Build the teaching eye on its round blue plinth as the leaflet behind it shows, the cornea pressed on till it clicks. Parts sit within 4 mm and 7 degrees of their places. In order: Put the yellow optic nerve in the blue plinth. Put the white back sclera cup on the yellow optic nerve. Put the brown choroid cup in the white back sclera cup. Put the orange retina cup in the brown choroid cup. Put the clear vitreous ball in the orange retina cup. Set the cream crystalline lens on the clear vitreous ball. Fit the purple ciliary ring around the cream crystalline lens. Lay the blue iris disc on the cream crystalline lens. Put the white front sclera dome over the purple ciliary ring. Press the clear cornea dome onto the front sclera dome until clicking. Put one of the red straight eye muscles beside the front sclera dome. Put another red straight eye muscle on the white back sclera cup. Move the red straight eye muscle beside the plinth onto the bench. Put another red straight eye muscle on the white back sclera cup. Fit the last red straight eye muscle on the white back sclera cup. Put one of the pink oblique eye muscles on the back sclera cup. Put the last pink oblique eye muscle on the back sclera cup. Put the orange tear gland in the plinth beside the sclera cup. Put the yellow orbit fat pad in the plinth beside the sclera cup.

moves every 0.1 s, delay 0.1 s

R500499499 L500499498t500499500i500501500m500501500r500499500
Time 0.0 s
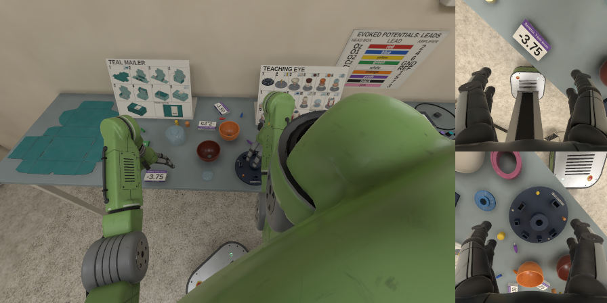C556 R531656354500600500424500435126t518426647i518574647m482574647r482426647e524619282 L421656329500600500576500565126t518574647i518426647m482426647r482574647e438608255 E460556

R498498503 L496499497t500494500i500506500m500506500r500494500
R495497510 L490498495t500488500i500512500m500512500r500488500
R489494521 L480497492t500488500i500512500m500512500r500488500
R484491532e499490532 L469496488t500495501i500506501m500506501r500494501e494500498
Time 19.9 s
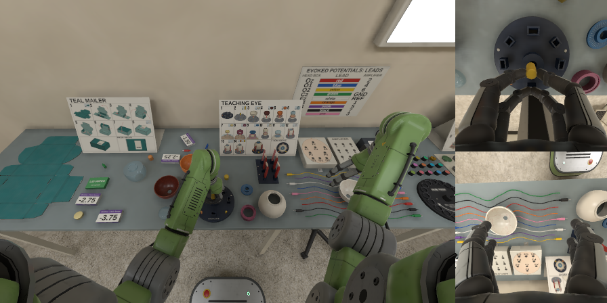C550 R606642336500600500400500500126t518426647i518574647m482574647r482426647e565607276 L478676333503600500600497500013t518514646i518485646m482495647r482506647e450625261 E500550

L499508499500500499500
L499511499
L499513499
L499512499
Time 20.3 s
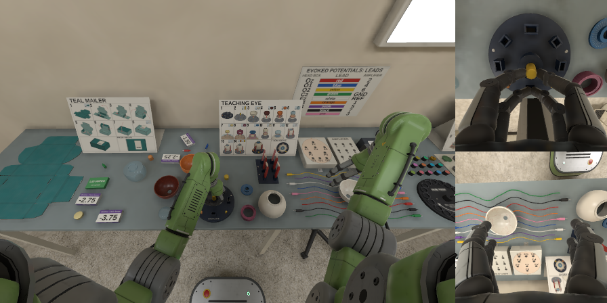C550 R606642336500600500400500500126t518426647i518574647m482574647r482426647e565607276 L478681333504600500600496500013t518514646i518485646m482495647r482506647e450627261 E500550

L499508499
L499504499
hold
hold
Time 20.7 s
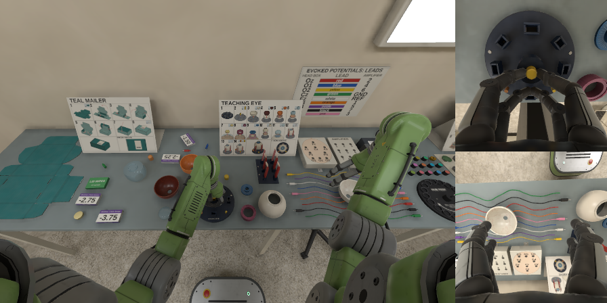C550 R606642336500600500400500500126t518426647i518574647m482574647r482426647e565607276 L478683334504600500600496500013t518514646i518486645m482495647r482506647e450628261 E500550

hold
L499500498t500495498i500505499m500507497r500493497
L499499498t501500500i500501500m500501500r500499500
Lt500501500i500499500m500499500r500501500
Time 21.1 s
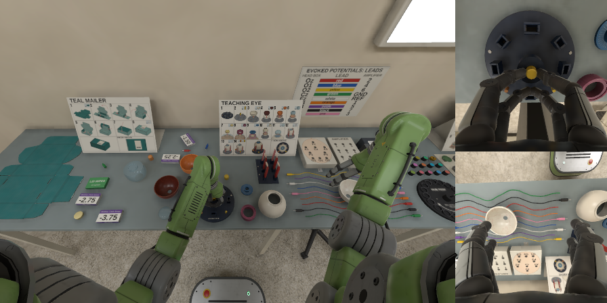C550 R606642336500600500400500500126t518426647i518574647m482574647r482426647e565607276 L478683333504600500600496500014t519515647i518485646m482494647r482506647e450628261 E500550

Lt500502500i500498500m500499500r500502500
Lt500502500i500497500m500498500r500502500
Lt500502500i500497500m500497500r500503500
Lt500507500i500490501m500488500r500511500
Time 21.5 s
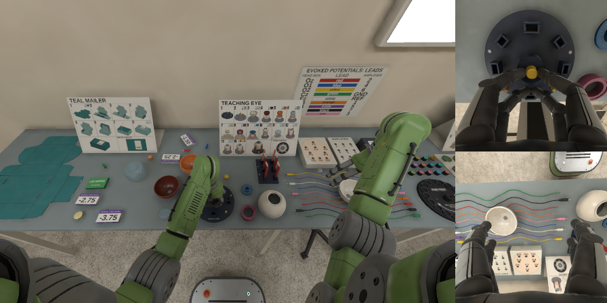C550 R606642336500600500400500500126t518426647i518574647m482574647r482426647e565607276 L478683333504600500600496500018t519518647i518483646m482492647r482509647e450628261 E500550

Lt500505500i500488501m500486500r500513500
Lt500503500i500488501
Lt500499500i500490501
Li500492501
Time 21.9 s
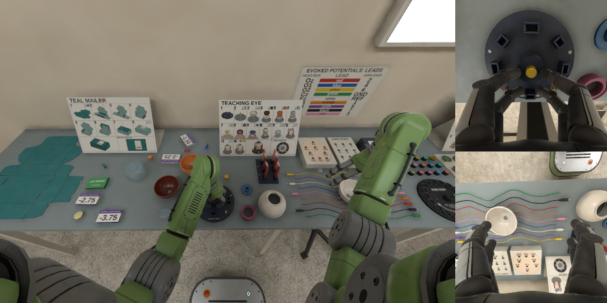C550 R606642336500600500400500500126t518426647i518574647m482574647r482426647e565607276 L478683333504600500600496500034t519522647i518473646m482479647r482521647e450628261 E500550

Li500497501
Li500505500
Li500508500
Li500509500
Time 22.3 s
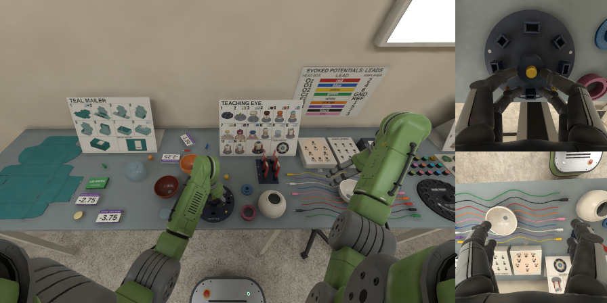C550 R606642336500600500400500500126t518426647i518574647m482574647r482426647e565607276 L478683333504600500600496500033t519521647i518473647m482478647r482522647e450628261 E500550

hold
R501500499 L500498499i500505500
R505504500 L500492499i500506499
R512508502500501500500e507501504 L498484500m500500499e500498501
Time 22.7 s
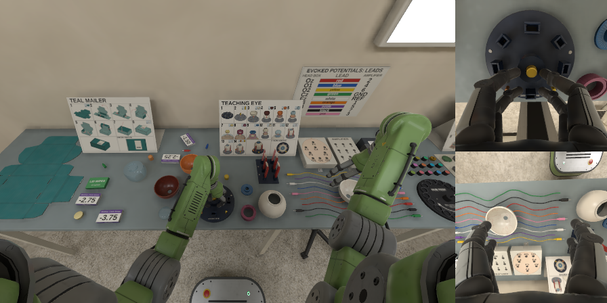C550 R607643336500600500400500500126t518426647i518574647m482574647r482426647e566607276 L478682333504600500600496500028t519521647i518477647m482478647r482522647e450628261 E500550

R522514504500502500500e512501507 L493476501i500503499e500491503
R530519505501503500500e517506510 L486473503t500503500i500497500m500497500r500503500e498487504
R535523506501505500500e520509512 L473478507500498501500t500509500i500490500m500492500r500508500e496488505
R537526506501506499500 L461484510500497501500t500514500i500485500m500486500r500514499e494489506
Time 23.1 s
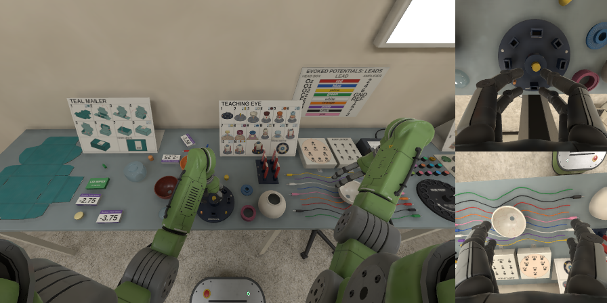C550 R619652339499600499400499505126t518426647i518574647m482574647r482426647e573609281 L472672335503600500600497501031t519524647i518477647m482476647r482524647e449624262 E500550

R535527507501506499500 L454489512499497501500t500517500i500482500m500483500r500517500
R530527506501505499500 L452493512499497501500
R522524503501503499500 L451495513500497501500r500508500
R512521501501502499500 L450496512500497502500
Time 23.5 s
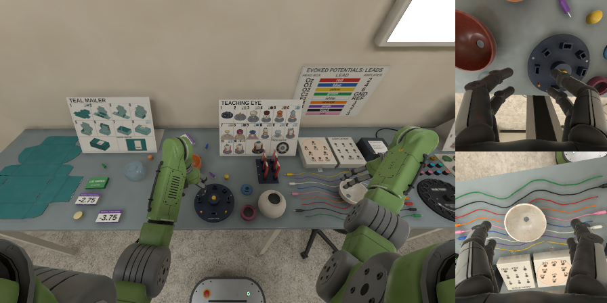C550 R632663341499600499401499511126t518426647i518574647m482574647r482426647e581611285 L451668340503600500600497506064t519541647i518460647m482460647r482540647e445620265 E500550

R505515500 L450496512500497502500
R501510499 L450496512501496502500
R500505498 L451497512501496502500
L451497512500497501500
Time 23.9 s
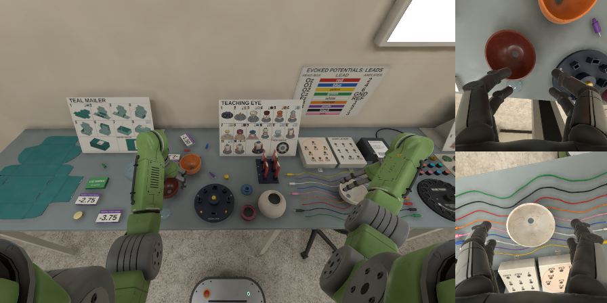C550 R634668341499600500401499512126t518426647i518574647m482574647r482426647e582613285 L430667346501600500599499511066t519541647i518459647m482459647r482541647e440618271 E500550

R499500499 L451497513500497501500
L452497513
L456497511501498501500
L463498509
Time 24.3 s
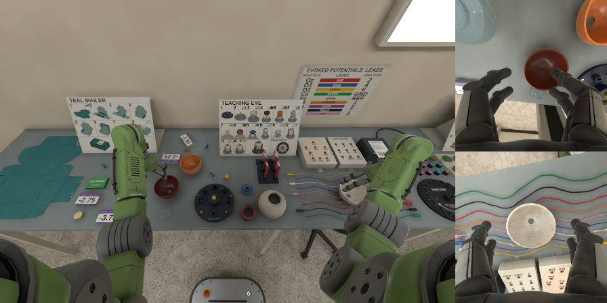C550 R634669341500600500401500512126t518426647i518574647m482574647r482426647e582614285 L410665352501600500599499515066t519541647i518459647m482459647r482541647e432614279 E500550

L473498506
L483498503
L493499501
R500499499
